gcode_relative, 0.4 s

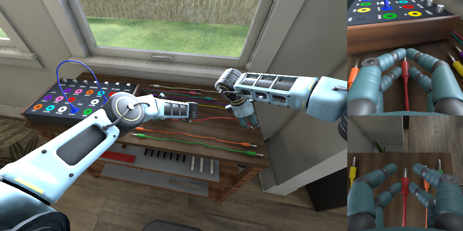R 544 -230 87, 0 -61 -79, -100 0 0, 23, tips 19 -20 131, 19 20 131, -19 12 131, -19 -13 131. L 583 220 38, 20 92 -34, 98 -21 0, 0, tips 19 8 130, 19 -5 130, -19 -12 131, -19 13 131. Base. Camera 132 13 536, 66 12 -75, 18 -98 0

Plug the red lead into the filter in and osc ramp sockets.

T1 G91 G1 X0.0 Y0.0 Z0.0 A0.0 B0.0 C0.0 S23.5
T2 G91 G1 X0.0 Y0.0 Z0.0 A0.0 B0.0 C0.0 S19.4
T2 M100 (thumb) 0.0 13.6 1.4
T2 M100 (index) 0.0 -15.8 2.5
T2 M100 (middle) 0.0 -0.7 1.1
T2 M100 (ring) 0.0 -1.1 2.7
